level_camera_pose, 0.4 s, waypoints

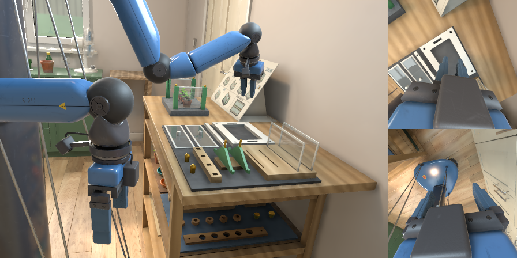R -125 348 466, 0 100 0, -5 0 -100, 94. L 220 221 1092, 16 93 33, 90 1 -44, 22. Base. Camera 393, 3 33 94, 100 -8 0
R469587367500600500495500400094 L555555523516593533590501456022 B500500500

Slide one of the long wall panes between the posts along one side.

L568559489502597526600500494022
